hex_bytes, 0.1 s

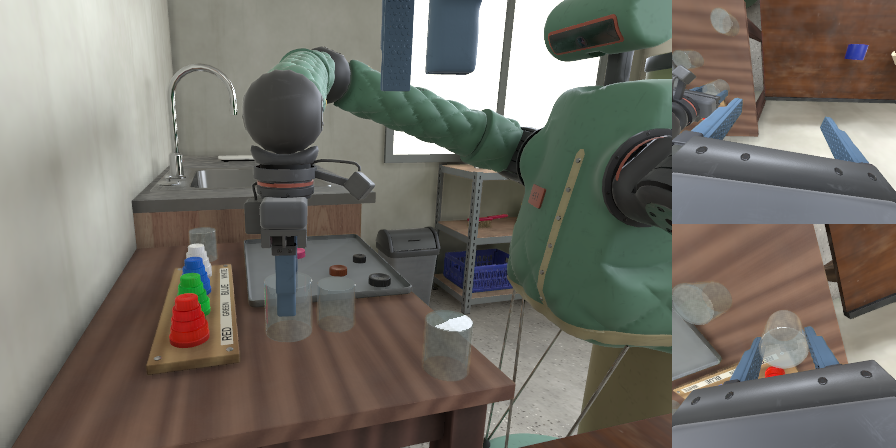R -55 201 464, 0 100 0, 6 0 -100, 57. L 47 -33 257, 0 100 0, 6 0 -100, 110. Camera 301, 0 24 97, 100 -1 0

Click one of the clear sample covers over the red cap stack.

70579B79C8008008009BB800800800800800800000
